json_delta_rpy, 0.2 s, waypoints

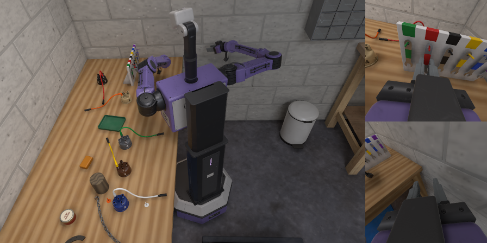R 549 -411 154, 85 33 -42, 37 -93 0, 36. L 663 127 102, 45 86 -26, 89 -47 0, 14. Base. Camera -883 459 1186, 62 -26 -74, -44 -90 -6

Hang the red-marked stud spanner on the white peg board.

{"right": {"position": {"x": 0.0, "y": -0.1, "z": 0.0}}, "left": {"position": {"x": 1.1, "y": 1.4, "z": -1.6}, "grip": 0.38}}
